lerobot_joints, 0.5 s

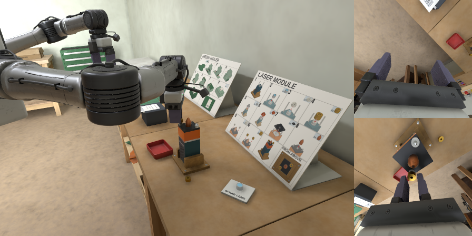R joints 78 84 -82 110 88 -87 -96, 417 -490 178, 0 0 -100, -85 -53 0, 22. L joints 103 6 -85 94 103 -95 89, 441 -80 331, 0 0 -100, 0 -100 0, 94. Torso joints 362. Base. Camera -128 -963 495, 69 60 -40, 63 -77 -6
{"right_j1.pos": 78.4, "right_j2.pos": 83.8, "right_j3.pos": -82.1, "right_j4.pos": 109.6, "right_j5.pos": 87.6, "right_j6.pos": -86.9, "right_j7.pos": -96.0, "right_grip.pos": 23, "left_j1.pos": 103.0, "left_j2.pos": 6.0, "left_j3.pos": -85.2, "left_j4.pos": 93.9, "left_j5.pos": 103.4, "left_j6.pos": -95.2, "left_j7.pos": 89.1, "left_grip.pos": 100, "t1.pos": 362.1, "forward.pos": 0.0, "left.pos": 0.0, "turn_left.pos": 0.0}

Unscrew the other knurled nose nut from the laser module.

{"right_j1.pos": 82.2, "right_j2.pos": 81.5, "right_j3.pos": -85.7, "right_j4.pos": 106.8, "right_j5.pos": 87.8, "right_j6.pos": -86.9, "right_j7.pos": -31.3, "right_grip.pos": 23, "left_j1.pos": 103.1, "left_j2.pos": 6.0, "left_j3.pos": -85.1, "left_j4.pos": 93.9, "left_j5.pos": 103.4, "left_j6.pos": -95.2, "left_j7.pos": 89.1, "left_grip.pos": 100, "t1.pos": 361.3, "forward.pos": 0.0, "left.pos": 0.0, "turn_left.pos": 0.0}
